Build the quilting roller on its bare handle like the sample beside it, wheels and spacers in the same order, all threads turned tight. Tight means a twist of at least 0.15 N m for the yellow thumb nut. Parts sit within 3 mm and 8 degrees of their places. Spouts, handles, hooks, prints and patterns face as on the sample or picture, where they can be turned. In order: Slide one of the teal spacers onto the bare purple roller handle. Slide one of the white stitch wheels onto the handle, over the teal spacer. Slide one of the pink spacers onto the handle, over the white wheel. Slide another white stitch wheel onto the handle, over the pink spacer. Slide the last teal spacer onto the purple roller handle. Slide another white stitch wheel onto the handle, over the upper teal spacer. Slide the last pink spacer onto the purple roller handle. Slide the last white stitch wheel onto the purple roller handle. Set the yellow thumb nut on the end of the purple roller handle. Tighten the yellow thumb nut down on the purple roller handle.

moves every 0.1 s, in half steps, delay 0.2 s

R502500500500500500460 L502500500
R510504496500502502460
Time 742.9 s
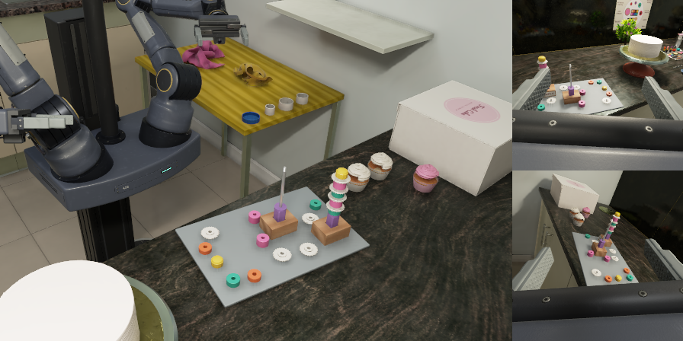C535 R408626470598507520521457412110e337580522 L484609554517507402401501483110e406613648

R522510491502504506460
R543522484504506512500
R567536473507510518460
R583544467509514522460
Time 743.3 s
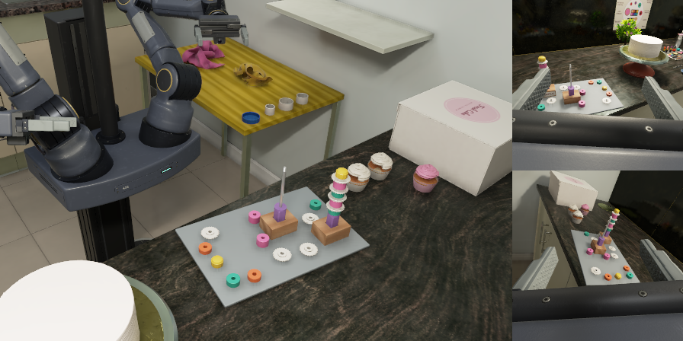C535 R411628469598510519521458412092e337580521 L484609554517507402401501483110e406613648

R587548463511516524471
R589550461511516526500
R589550461509516528500
R587550461509518528500
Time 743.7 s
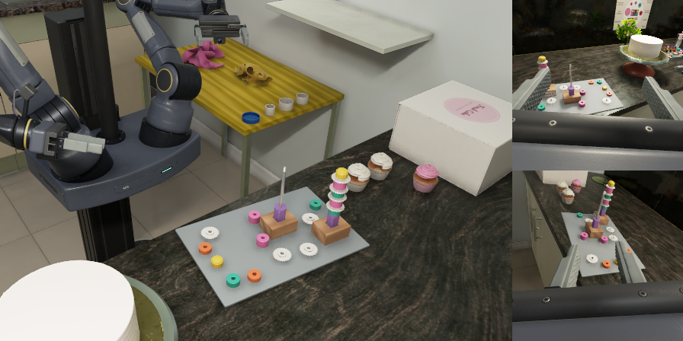C535 R429638462596525511518468407041e342577513 L484609554517507402401501483110e406613648

R587550461511518528500
R585550461511518528500
R583550459509518528500
R585550459509518528500
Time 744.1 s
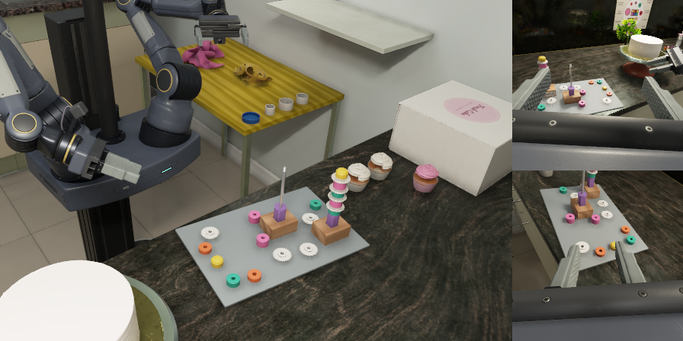C535 R448649453590544502513479403041e353575500 L484609554517507402401501483110e406613648

R583550459509518528500
R582552457511518528500
R580550457509518526500
R580550457509516526500
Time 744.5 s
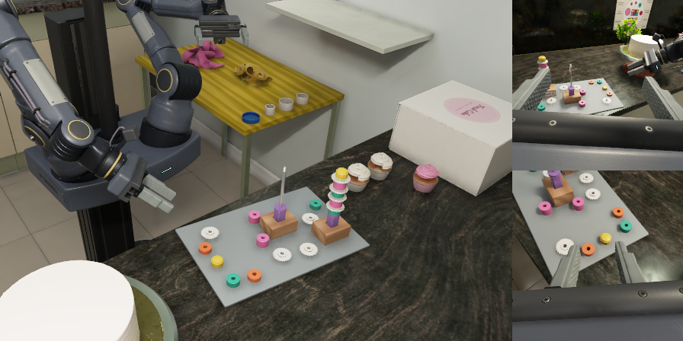C535 R466660445579562496504488401041e370576489 L484609554517507402401501483110e406613648

R580552457509516526500e636526495
R576552455509516526500
R574550457509516524500
R566552457507516522500
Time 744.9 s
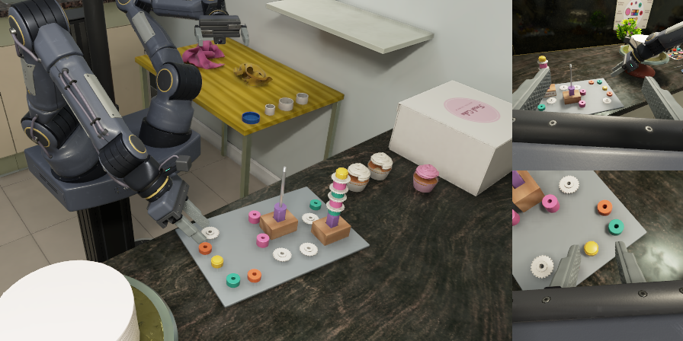C535 R484672435564576493494495400041e397580484 L484609554517507402401501483110e406613648

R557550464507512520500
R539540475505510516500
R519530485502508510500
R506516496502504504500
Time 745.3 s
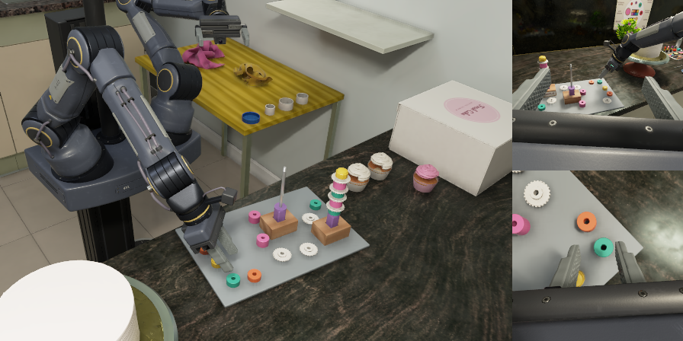C535 R498683427550586492485500401041e422592484 L484610554517507402401501483110e406613648

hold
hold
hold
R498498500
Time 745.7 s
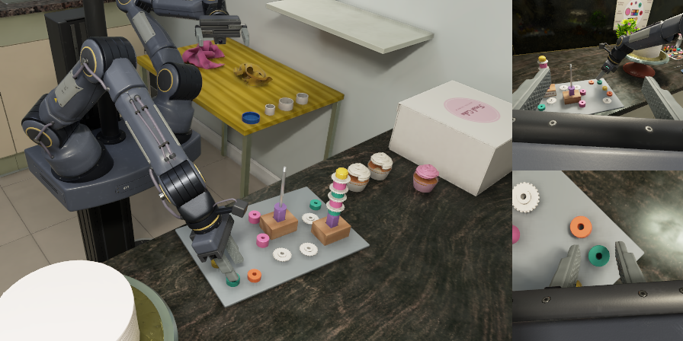C535 R499686426547588492482500402041e428597484 L484609554517507402401501483110e406613648

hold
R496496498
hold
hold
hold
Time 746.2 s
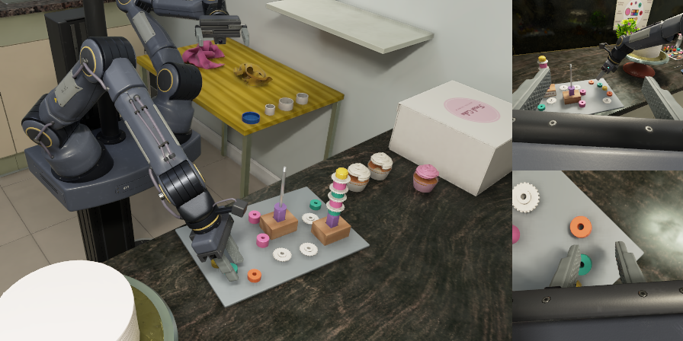C535 R499686426547588492482500402041e428597484 L484609554517507402401501483110e406613648

R494498512500504500500
R491498524500510500500
R491498532500514500500
R491502532500516500500
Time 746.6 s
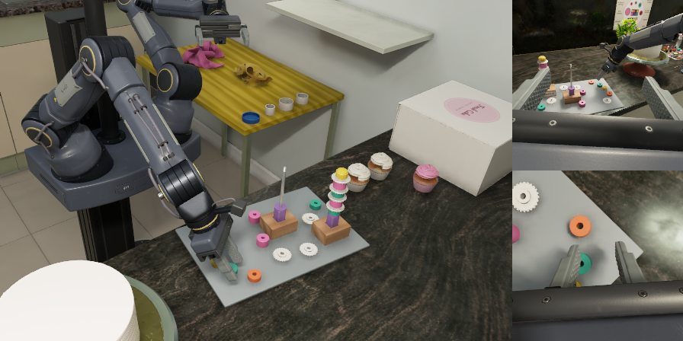C535 R499686426547588491481500402041e427596485 L484609554517507402401501483110e406613648

R493510522500512500500
R494516510500508500500
R496512504
hold
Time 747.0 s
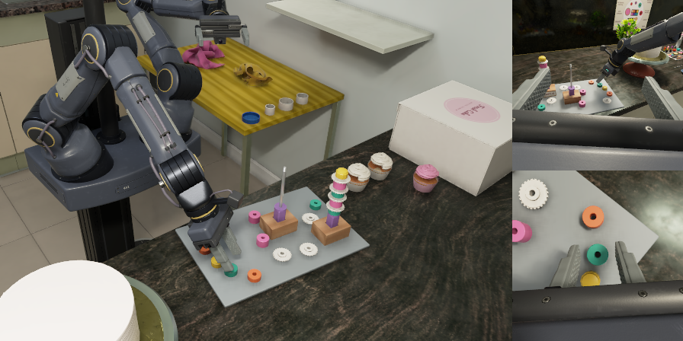C535 R497686432546588486471500404041e427593491 L484609554517507402401501483110e406613648

R498500500
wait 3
R500500500
R500506500
R500510502
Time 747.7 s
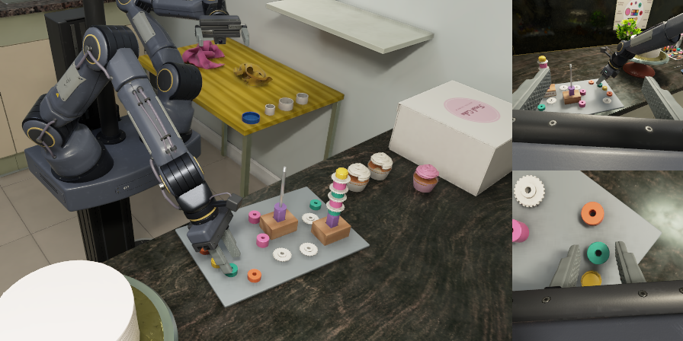C535 R497688433546588485469500405041e428593491 L484609554517507402401501483110e406613648

R500510502
R498510500
R498510500
R498510500
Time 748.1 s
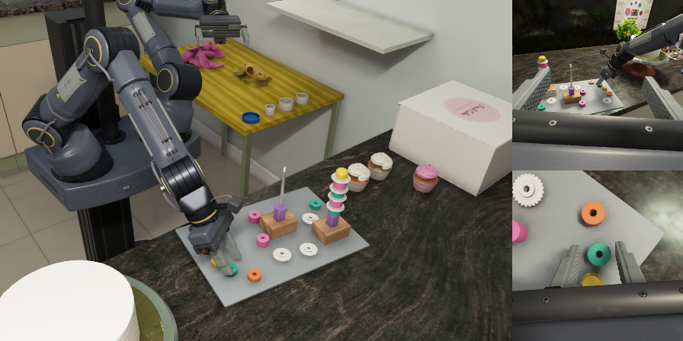C535 R497690433546588485469500405041e429594490 L484609554517507402401501483110e406613648

R498510500
R498508500
hold
hold
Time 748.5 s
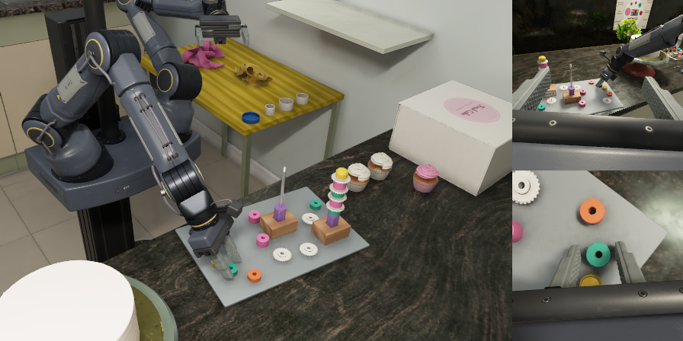C535 R497693433545588485469500405041e429595489 L484609554517507402401501483110e406613648

R498498500500500500460
hold
hold
R498500502
hold
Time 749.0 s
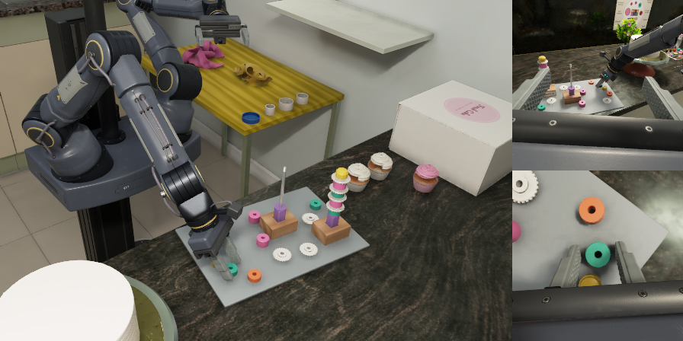C535 R497693433545588485469500405039e429595489 L484609554517507402401501483110e406613648

hold
hold
R498488502
R500470502
R506440510500498500500
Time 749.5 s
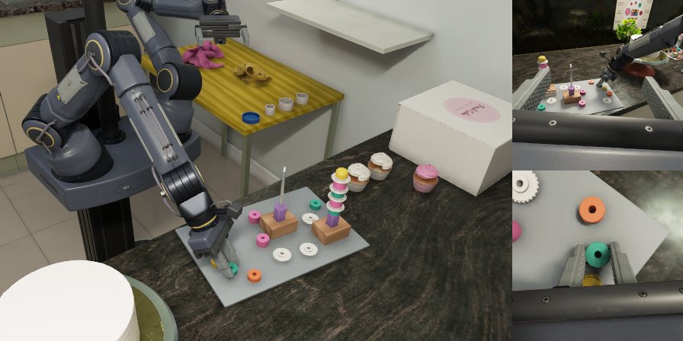C535 R497693433545588485469500405029e429595489 L484609554517507402401501483110e406613648

R513414522
R519402533500496500500
R526404543500494500500
R534404551
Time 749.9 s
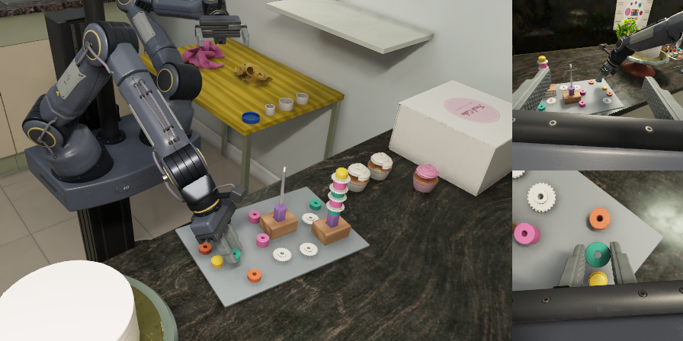C535 R499681435546588486470500405029e427591495 L484609554517507402401501483110e406613648

R538410557500496500500
R542416562500494500500
R547424566500494500500
R551432570500494500500
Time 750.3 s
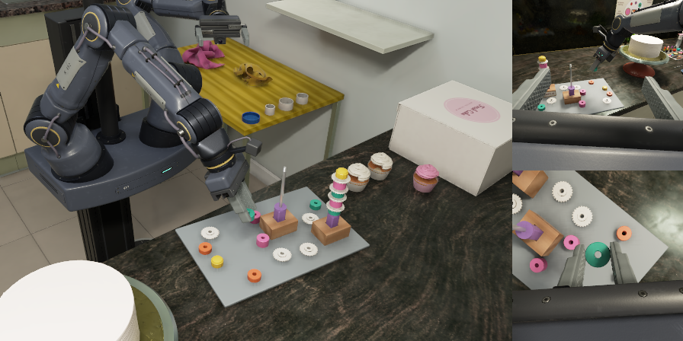C535 R505664444546588487473500404029e425586505 L484609554517507402401501483110e406613648

R555442574500492500500
R551460566500494500500
R544476558500494498500
R532494541
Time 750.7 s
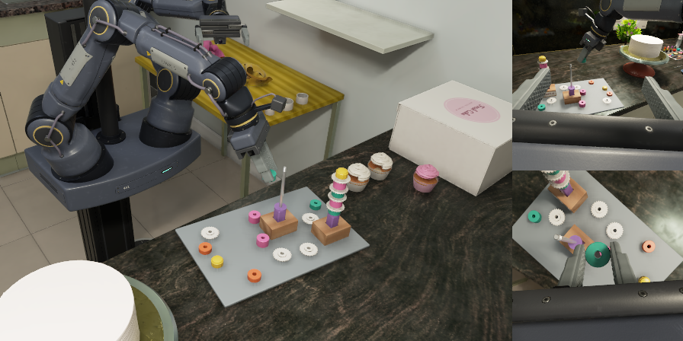C535 R517646461546588490478500402029e426587512 L484609554517507402401501483110e406613648

R517510521500496500500
R504510508
hold
R498500500
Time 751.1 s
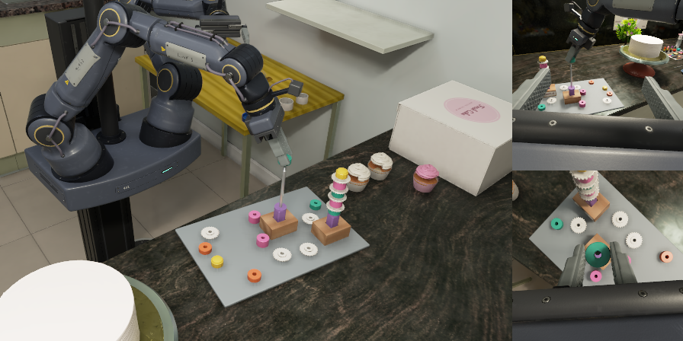C535 R525645470547588491481500402029e430589516 L484609554517507402401501483110e406613648

hold
hold
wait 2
R498504498500500502500
R498508496502500504500
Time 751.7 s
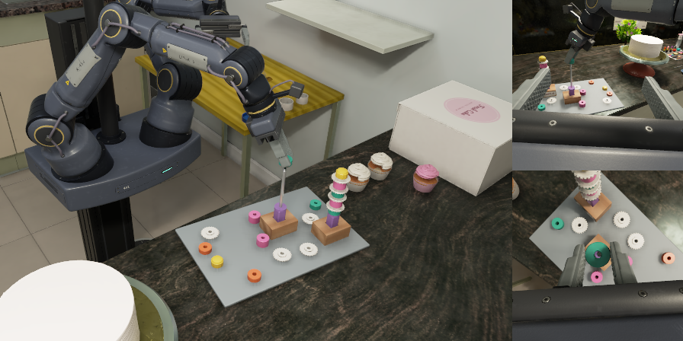C535 R525645471547588491482500402029e430589516 L484609554517507402401501483110e406613648

R498510496502500506500
R498510496502500510500
R500510498502500510500
R500512500500500506500
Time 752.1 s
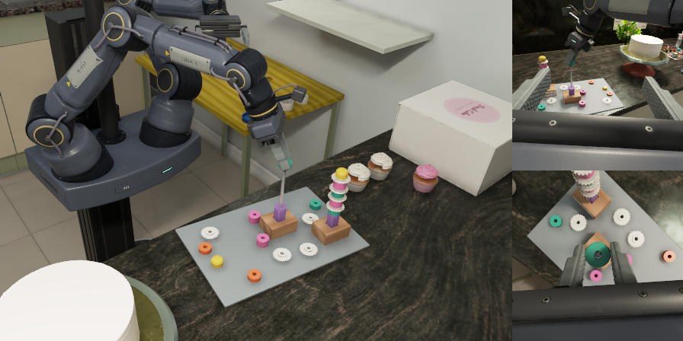C535 R525647470543590492482500402029e432590515 L484609554517507402401501483110e406613648

R498510500500500502500
R496508500
R496508500500500498500
R496508500500500494500
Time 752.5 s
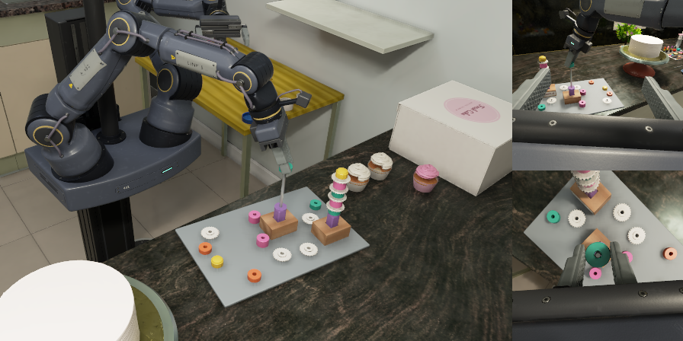C535 R525650470539592493482500402029e434593514 L484609554517507402401501483110e406613648

R496504500500500494500
hold
hold
hold
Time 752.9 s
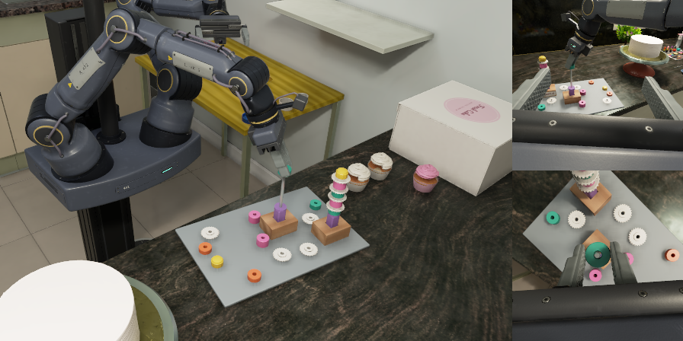C535 R525651470542590493482500402029e433592514 L484609554517507402401501483110e406613648

R498526500498500494500
R498556500498500488500
R496574500
R496578500
R498576500e520518503
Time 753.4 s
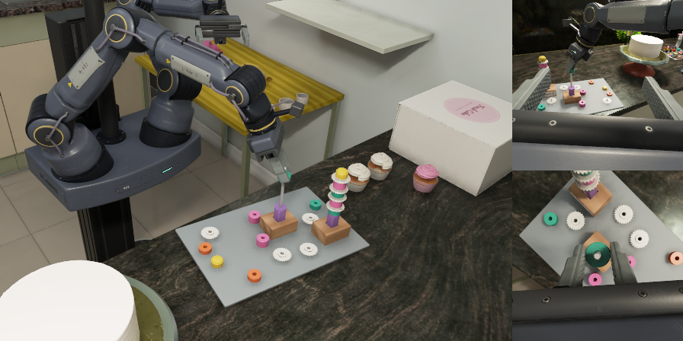C535 R525658470546588492482500402029e432591515 L484610554517507402401501483110e406613648

R498562498
R498538498
R496518500
hold
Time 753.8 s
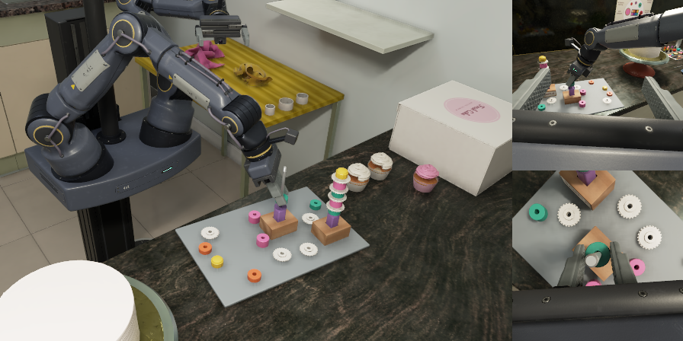C535 R525674470547588492482500402029e436594515 L485609554517507402401501483110e406613648

hold
R498500500
hold
R498500498500500500526
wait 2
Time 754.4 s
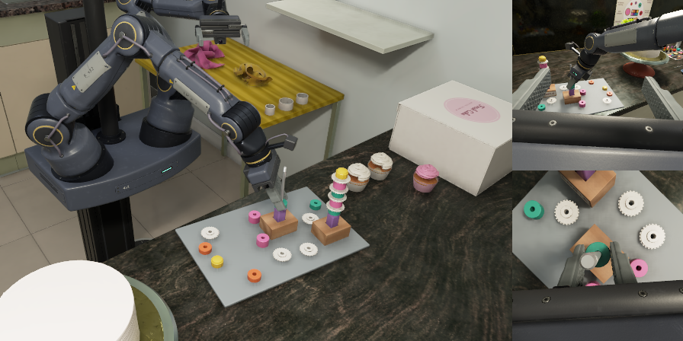C535 R525676470547588492482500402029e437595515 L484609554517507402401501483110e406613648

R498500500
hold
hold
R496496500
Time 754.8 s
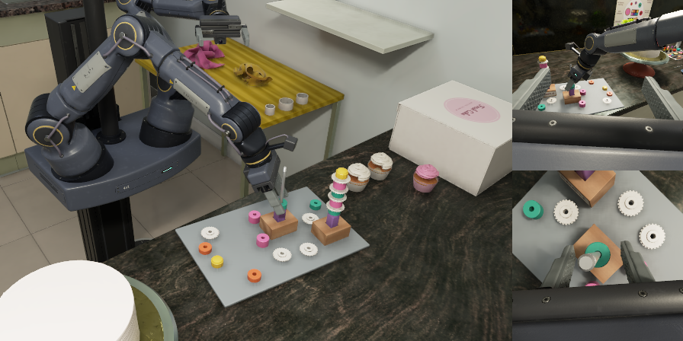C535 R525676470547588492482500402055e437595515 L484610554517507402401501483110e406613648

R486490499500498500500
R474482495500496500500
R459472484500490498500
R453466474500486498500
R463474461500484500500
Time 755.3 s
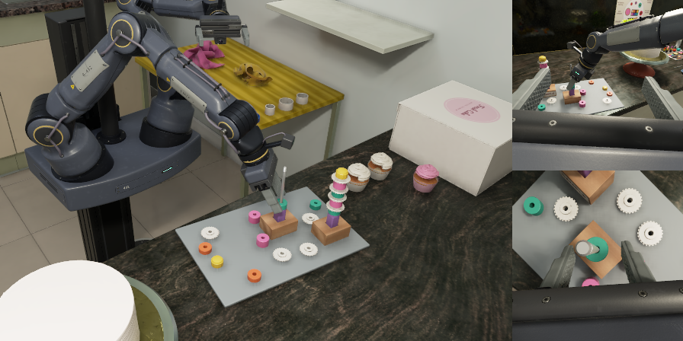C535 R522674470547588492483500401055e434593514 L485610554517507402401501483110e406613648

R482484457500482502500
R506498452500480500500
R524510449500478500500
R546526452500478500500
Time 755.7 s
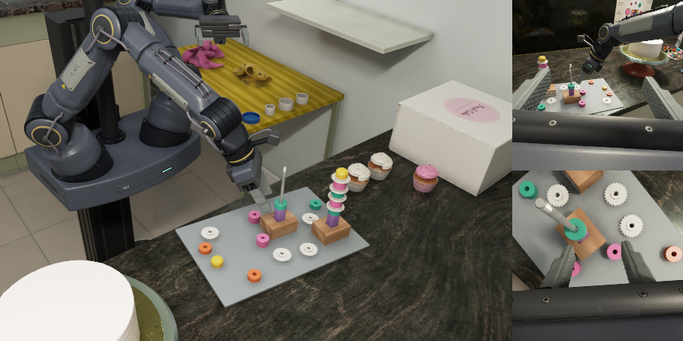C535 R515669462548588498495500400055e428589506 L484609554517507402401501483110e406613648

R567538461500480500500
R577548477500482500500
R580554491500486498500
R570554503500490498500
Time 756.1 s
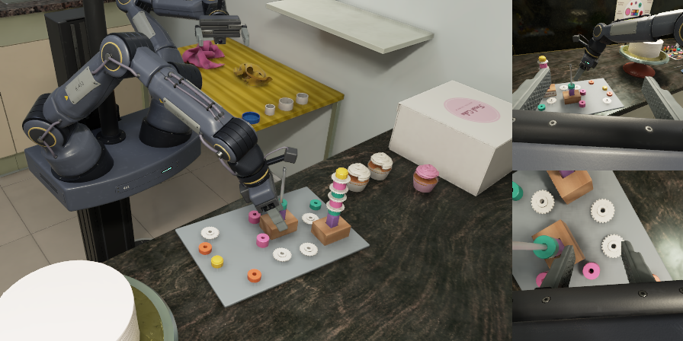C535 R525674452547588505511500401055e437600494 L484609554517507402401501483110e406613648

R552548508500494498500
R532538509
R514526505
R502512502
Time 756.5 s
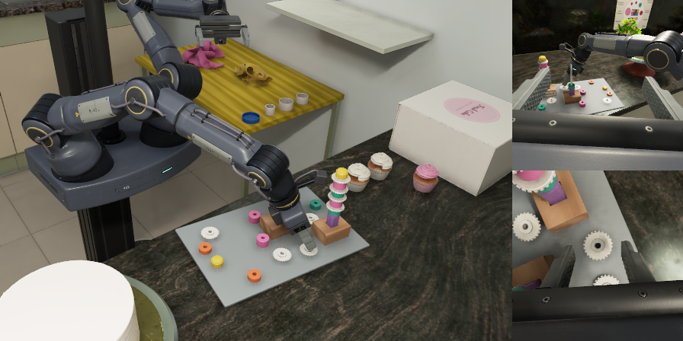C535 R540686452546588510520500402055e448621487 L485610554517507402401501483110e406613648

R498502500
hold
hold
R498506500
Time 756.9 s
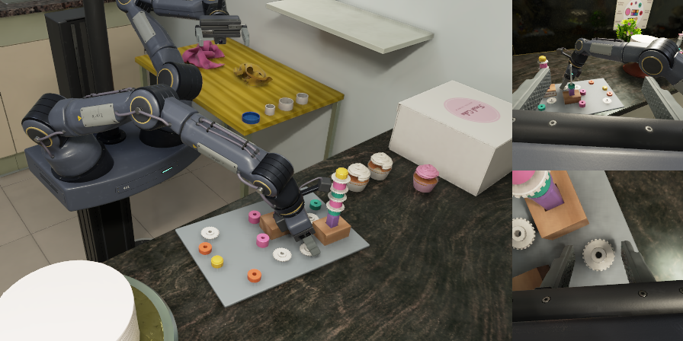C535 R542690453547588510520500402055e449624487 L484610554517507402401501483110e406613648

R498516500
R498518500
R498514500
hold
R496500500
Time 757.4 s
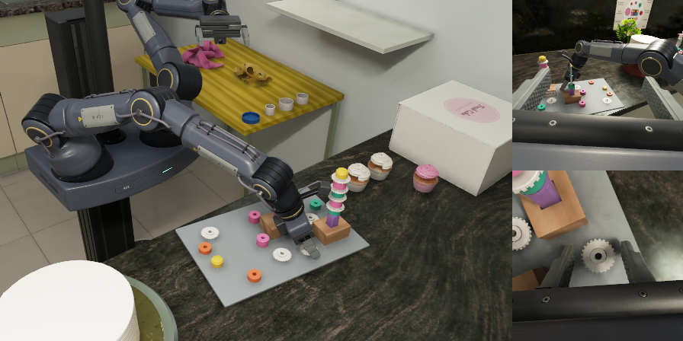C535 R543693453547588509520500402055e449625487 L485610554517507402401501483110e406613648

hold
hold
R498498500500500500460
R498498500500500500460
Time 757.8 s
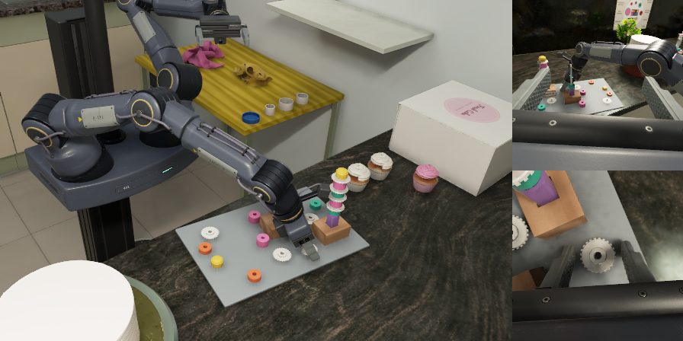C535 R542694452547588509520500402055e450626487 L484610554517507402401501483110e406613648

R498498500500500500460
hold
R496498500500500500460
R496498500500500500490
